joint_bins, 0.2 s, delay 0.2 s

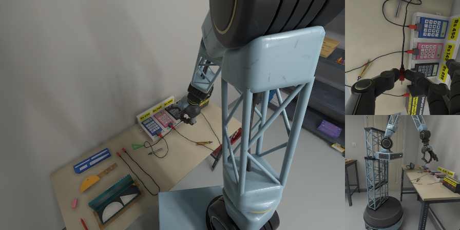R joints -27 16 -25 135 42 23 -69, 560 74 1059, 21 15 -96, 80 54 26, 5, tips 0 -16 175, 30 99 175, 0 12 177, -30 95 176. Torso joints 590. Base. Camera 17 195 1737, 64 -7 -76, -10 -99 0

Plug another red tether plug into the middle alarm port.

149 133 137 123 138 140 81 0 128 128 128 128 128 128 128 128 128 128 128 128 128 128 128 128
